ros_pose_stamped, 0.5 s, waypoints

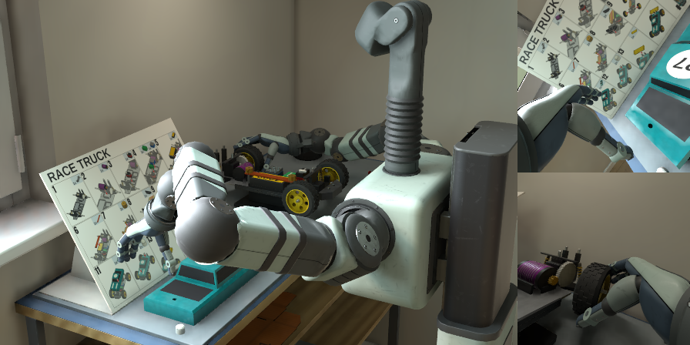R 621 -421 83, 39 73 -55, 82 -1 57, 81, tips 12 -11 103, 17 90 104, 3 85 106, -11 79 102. L 443 257 115, -1 1 -100, -98 17 1, 81, tips 13 16 99, 17 -95 101, 4 -96 102, -11 -96 99. Base. Camera -377 1283 772, 46 -82 -35, -87 -49 -1
right_pose: {position: {x: 0.6213, y: -0.4209, z: 0.0829}, orientation: {x: -0.536, y: -0.700, z: -0.466, w: 0.078}}
right_gripper: {position: 0.0806}
right_thumb: {thumb_x: 0.0117, thumb_y: -0.0113, thumb_z: 0.1028}
right_index: {index_x: 0.0175, index_y: 0.0903, index_z: 0.1037}
right_middle: {middle_x: 0.0027, middle_y: 0.0852, middle_z: 0.1058}
right_ring: {ring_x: -0.0111, ring_y: 0.0787, ring_z: 0.1020}
left_pose: {position: {x: 0.4427, y: 0.2572, z: 0.1145}, orientation: {x: -0.643, y: 0.766, z: 0.007, w: 0.001}}
left_gripper: {position: 0.0806}
left_thumb: {thumb_x: 0.0130, thumb_y: 0.0162, thumb_z: 0.0995}
left_index: {index_x: 0.0175, index_y: -0.0951, index_z: 0.1008}
left_middle: {middle_x: 0.0036, middle_y: -0.0959, middle_z: 0.1018}
left_ring: {ring_x: -0.0105, ring_y: -0.0959, ring_z: 0.0988}
base: {forward: 0.0000, left: 0.0000, turn_left: 0.000}

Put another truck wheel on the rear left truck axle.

right_pose: {position: {x: 0.6153, y: -0.4267, z: 0.0868}, orientation: {x: -0.536, y: -0.700, z: -0.465, w: 0.079}}
right_thumb: {thumb_x: 0.0117, thumb_y: -0.0164, thumb_z: 0.1000}
right_index: {index_x: 0.0176, index_y: 0.0946, index_z: 0.1012}
right_middle: {middle_x: 0.0034, middle_y: 0.0906, middle_z: 0.1048}
right_ring: {ring_x: -0.0111, ring_y: 0.0849, ring_z: 0.1020}
left_pose: {position: {x: 0.4422, y: 0.2578, z: 0.1145}, orientation: {x: -0.643, y: 0.766, z: 0.006, w: 0.000}}
left_thumb: {thumb_x: 0.0130, thumb_y: 0.0164, thumb_z: 0.0994}
left_index: {index_x: 0.0176, index_y: -0.0955, index_z: 0.1004}
left_middle: {middle_x: 0.0034, middle_y: -0.0965, middle_z: 0.1013}
left_ring: {ring_x: -0.0105, ring_y: -0.0961, ring_z: 0.0994}
base: {forward: 0.0000, left: 0.0001, turn_left: 0.000}
